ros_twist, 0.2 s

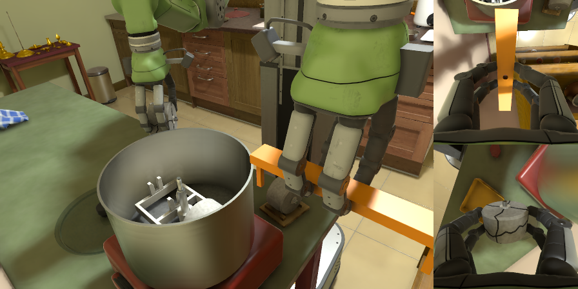R 432 -89 239, 1 0 -100, 83 55 1, 72, tips 18 -45 147, 18 43 146, -18 43 146, -18 -45 146. L 567 331 337, 0 0 -100, -99 13 0, 21, tips 18 18 145, 18 -19 146, -18 -19 146, -18 18 146. Base. Camera 801 392 535, -63 -56 -54, -61 78 -10

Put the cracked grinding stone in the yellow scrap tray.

right_twist: {linear: {x: -0.099, y: -0.096, z: -0.181}, angular: {x: -0.02, y: 0.02, z: 0.70}}
right_gripper: {position: 0.057}
right_thumb: {thumb_x: 0.000, thumb_y: 0.000, thumb_z: 0.000}
right_index: {index_x: 0.000, index_y: 0.000, index_z: 0.000}
right_middle: {middle_x: 0.000, middle_y: 0.000, middle_z: 0.000}
right_ring: {ring_x: 0.000, ring_y: 0.000, ring_z: 0.000}
left_twist: {linear: {x: -0.002, y: -0.001, z: 0.001}, angular: {x: 0.00, y: 0.00, z: 0.00}}
left_gripper: {position: 0.007}
left_thumb: {thumb_x: 0.000, thumb_y: 0.000, thumb_z: 0.000}
left_index: {index_x: 0.000, index_y: 0.000, index_z: 0.000}
left_middle: {middle_x: 0.000, middle_y: 0.000, middle_z: 0.000}
left_ring: {ring_x: 0.000, ring_y: 0.000, ring_z: 0.000}
cmd_vel: {linear: {x: 0.000, y: 0.000}, angular: {z: 0.00}}
